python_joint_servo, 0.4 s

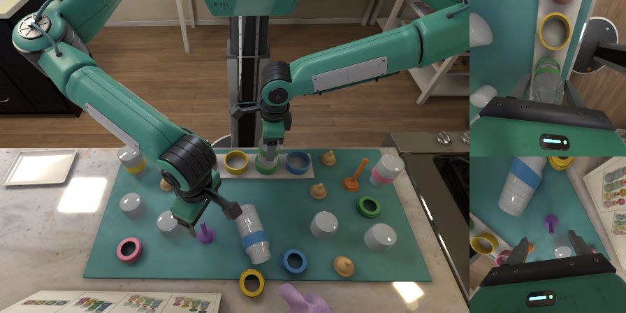R joints 73 24 -90 77 -103 80 -9, 659 -116 117, -1 -1 -100, 89 -45 -1, 84. L joints 84 23 -112 112 -105 70 2, 451 48 110, 0 0 -100, -100 0 0, 69. Torso joints 857. Base. Camera 905 -28 668, -60 -3 -80, -2 100 -2
right.servo_j([1.280, 0.427, -1.571, 1.349, -1.804, 1.405, -0.164])
right.gripper.move(0.084)
left.servo_j([1.461, 0.410, -1.960, 1.951, -1.841, 1.215, 0.041])
left.gripper.move(0.069)
torso.move(0.857)
base.move(0.000, 0.000, 0.000)

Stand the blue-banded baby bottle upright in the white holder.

right.servo_j([1.271, 0.349, -1.552, 1.325, -1.830, 1.425, 0.198])
left.servo_j([1.462, 0.412, -1.959, 1.954, -1.839, 1.217, 0.041])
left.gripper.move(0.076)
